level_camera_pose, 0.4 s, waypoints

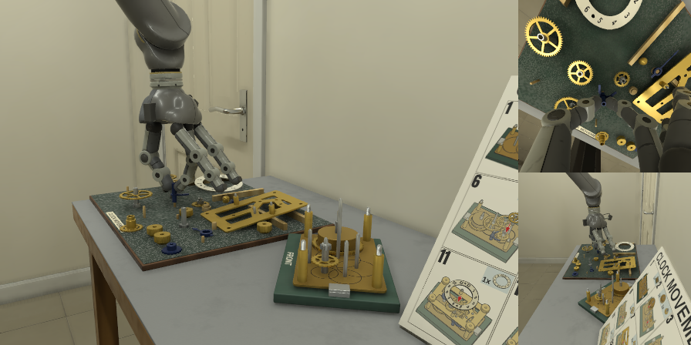R -162 203 811, 4 100 -2, 92 -5 -40, 4, tips 0 -16 175, 30 116 164, 0 11 178, -30 116 164. Base. Camera 267, 0 22 97, 100 -1 0
R460551453504600498592495460004t500500500i500500500m500500500r500500500 B500500500

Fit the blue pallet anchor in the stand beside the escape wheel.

R460541453504600498592495460000t500505498i500488508m500492497r500488508
